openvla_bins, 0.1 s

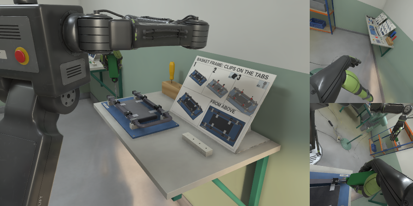R -193 -166 1049, 2 75 67, -100 1 2, 36, tips 15 20 125, 21 70 126, 4 71 126, -13 71 121, -27 67 109. L -706 -347 1129, 68 46 57, 63 2 -77, 96, tips 15 12 123, 21 -106 124, 4 -106 125, -13 -107 122, -28 -104 102. Base. Camera 467, 0 -93 -37

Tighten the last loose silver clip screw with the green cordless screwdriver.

128 129 128 128 128 128 55 128 128 128 128 128 128 128 128 128 128 128 128 128 128 128 128 128 128 128 128 128 255 128 128 128 128 128 128 128 128 128 128 128 128 128 128 128 128 128 128
